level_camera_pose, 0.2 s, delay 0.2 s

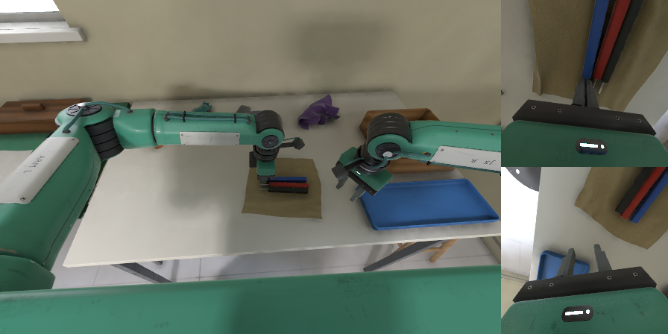R 267 500 294, -1 100 0, -58 0 81, 38. L 40 555 372, 0 100 0, 1 0 -100, 2. Head -3 53. Camera 572, 0 80 60, 100 0 0
R567625323499600500442500581038 L510639343500600500501500400002 E500500

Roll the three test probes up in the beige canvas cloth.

L510633342500600500501500400000
